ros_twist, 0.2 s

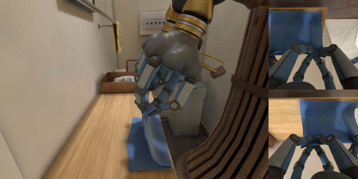R 512 181 1040, 44 0 -90, 64 71 31, 8, tips 0 -15 176, 14 -3 175, 0 12 174, -11 3 173. L 513 334 1039, 44 0 -90, -64 71 -31, 8, tips 0 16 176, 16 4 177, 0 -12 174, -10 -1 174. Base. Camera 534 632 1202, 3 -93 -36, -100 -2 -3

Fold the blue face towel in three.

right_twist: {linear: {x: 0.059, y: 0.000, z: -0.062}, angular: {x: 0.01, y: 0.25, z: 0.00}}
right_gripper: {position: 0.000}
right_thumb: {thumb_x: 0.000, thumb_y: 0.000, thumb_z: 0.000}
right_index: {index_x: 0.000, index_y: 0.000, index_z: 0.000}
right_middle: {middle_x: 0.000, middle_y: 0.000, middle_z: 0.000}
right_ring: {ring_x: 0.000, ring_y: 0.000, ring_z: 0.000}
left_twist: {linear: {x: 0.059, y: -0.002, z: -0.059}, angular: {x: 0.01, y: 0.21, z: -0.02}}
left_gripper: {position: 0.000}
left_thumb: {thumb_x: 0.000, thumb_y: 0.000, thumb_z: 0.000}
left_index: {index_x: 0.000, index_y: 0.000, index_z: 0.000}
left_middle: {middle_x: 0.000, middle_y: 0.000, middle_z: 0.000}
left_ring: {ring_x: 0.000, ring_y: 0.000, ring_z: 0.000}
cmd_vel: {linear: {x: 0.000, y: 0.000}, angular: {z: 0.00}}
